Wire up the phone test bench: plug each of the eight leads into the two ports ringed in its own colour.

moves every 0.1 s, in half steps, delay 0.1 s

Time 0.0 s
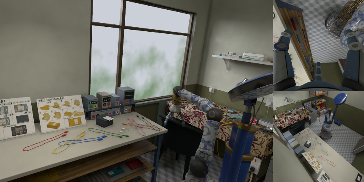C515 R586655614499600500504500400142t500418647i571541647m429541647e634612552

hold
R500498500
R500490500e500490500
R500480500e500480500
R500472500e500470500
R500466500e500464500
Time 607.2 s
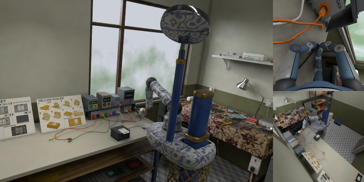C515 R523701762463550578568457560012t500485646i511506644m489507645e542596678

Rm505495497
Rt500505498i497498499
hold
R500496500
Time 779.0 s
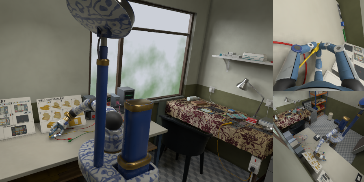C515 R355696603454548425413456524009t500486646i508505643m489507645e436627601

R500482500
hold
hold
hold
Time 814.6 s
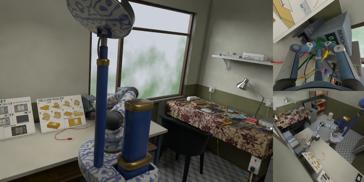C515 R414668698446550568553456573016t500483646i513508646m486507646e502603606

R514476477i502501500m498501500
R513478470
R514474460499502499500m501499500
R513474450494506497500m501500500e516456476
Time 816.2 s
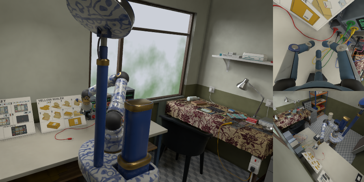C515 R410666653491583556579472555025t500480647i517510647m483510647e482574596

R479512451480532497500
R480512455484532499500
R482514459486534500500
R482514462487536501500
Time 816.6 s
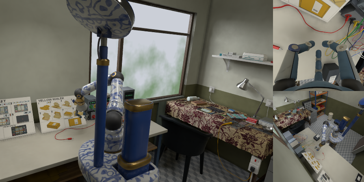C515 R406669643502589545588477541025t500480647i517510647m483510647e473576597

R482514465487536501500
R483512466489534503500e475520509
R483514466489534503500
R484514465490534504500
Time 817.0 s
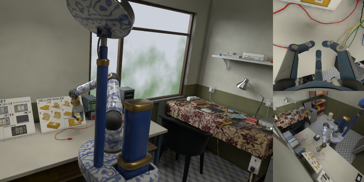C515 R402672634512593533597482515025t500480647i517510647m483510647e466579598

R482514465489536506500
R483512466489536506500
R484512467492534506500
R484514465493534507500
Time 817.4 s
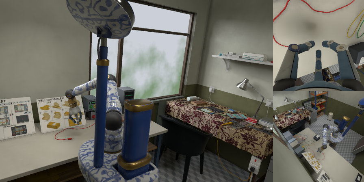C515 R398675626516596522599486490025t500480647i517510647m483510647e461582599

R484514465492534508500
R484514465492534508500
R484514465492536508500
R484512465492536508500
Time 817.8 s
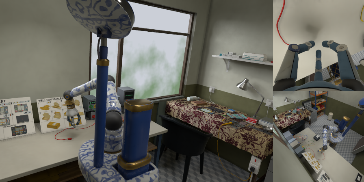C515 R395679618514598512594491466025t500480647i517510647m483510647e458583599

R484512467493534510500
R487516467496532510500e501506504
R489526472496526507500
R491536480497520506500
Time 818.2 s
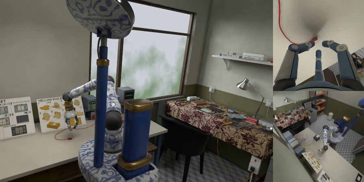C515 R391682611510599505582495444025t500480647i517510647m483510647e458584599

R494538489499512504500
R499532496
R501518499
hold
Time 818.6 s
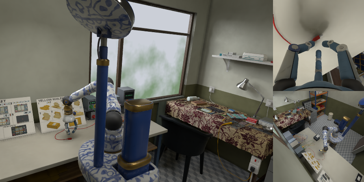C515 R390689608507600503577496436025t500480647i517510647m483510647e456588601

hold
R500500500
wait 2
R500510503
R500522503
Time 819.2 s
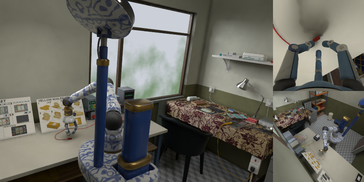C515 R390690608507600503577496436025t500480647i517510647m483510647e456588601

R500530506499498501500
R500530506
R501528504
R500524503
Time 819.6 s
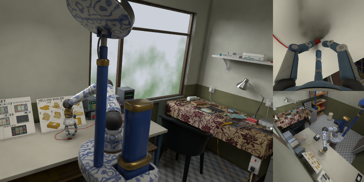C515 R390695609507600502577496437025t500480647i517510647m483510647e455592602

R501520501
R500514500
R500512500
R500512500
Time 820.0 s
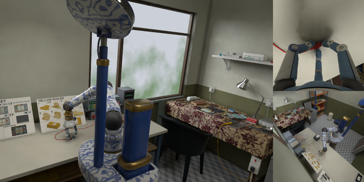C515 R390701609506600502577496437025t500480647i517510647m483510647e454594603

hold
hold
hold
Rt500505500i498498501m504497500
hold
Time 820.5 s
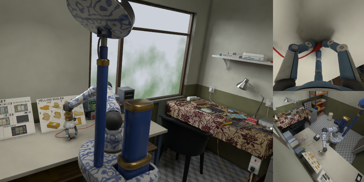C515 R390701609507600502577496437024t500480647i517510646m483510647e453595603

Ri497498501
Rt500502499i500499500m502499499
Ri497498501m501500500
Ri496498501
Ri499499500m501499499
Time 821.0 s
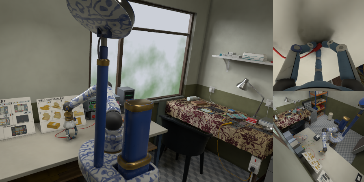C515 R390701609507600502577496437018t500485646i516510646m486508647e453595603

Rt500504498i496497497m506497497
Rt500505498i495497497m507496497
R499502499t500505498m506496497
R499496499
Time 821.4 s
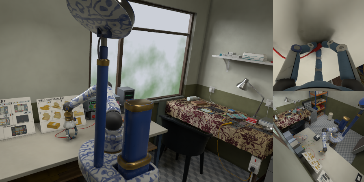C515 R390701609507600502577496437015t500486646i516509645m488508646e453595603

R499492499i495497498
R500486500500496500500t500503499i496498499m504497498
R501480501500492500500t500502499i498499499m503498498
R500480503500486500500
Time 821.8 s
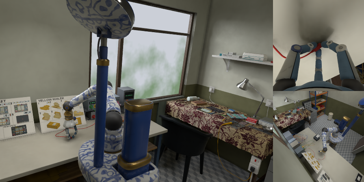C515 R390700609507600502578496438014t500486646i515509646m488507646e454594603

R501488504500476500500t500503499
R504496504500470500500
R504500504499468501500
R504500504499466501500
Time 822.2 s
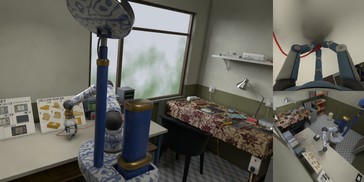C515 R391697610506600503589496454015t500486646i515509646m488508646e455593603

R504500504500464500500
R504498504500466500500e513508507
R503498506501470501500
R503504506501476501500
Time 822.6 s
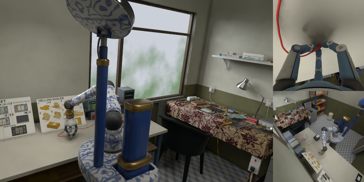C515 R391697611505600504597496475015t500486646i515509646m488508646e458594604

R501512501500484500500
R500520500500492500500
R500524500
R501518499503500497500
